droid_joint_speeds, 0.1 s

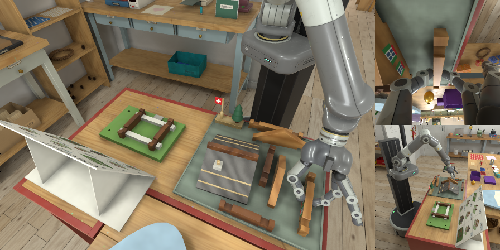R joints -33 46 35 108 -94 36 -1, 408 532 43, 34 27 -90, -53 84 5, 15, tips 0 -20 175, 30 108 170, 0 18 178, -30 108 170. Torso joints 751. Camera 817 610 633, -32 -62 -71, -86 51 -5

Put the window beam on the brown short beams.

[0.06, -0.13, 0.09, 0.02, 0.20, 0.05, -0.21, 1.00, 0.000, 0.000, 0.000, 0.000, -0.026, 0.016, 0.000, 0.000, 0.000, 0.000, -0.026, 0.016, 0.000]
